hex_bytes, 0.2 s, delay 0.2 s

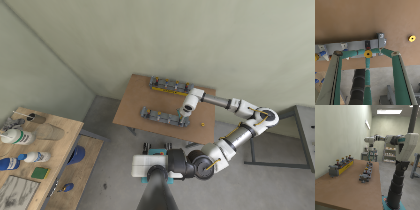R 196 925 300, 0 100 0, 66 0 -75, 20, tips 0 -15 198, 16 10 199, -14 9 199. Base. Camera 1032, 0 91 41, 100 0 0

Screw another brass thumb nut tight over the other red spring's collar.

8087FB8027FD815DA4F7C800800800800800800800800800800800800
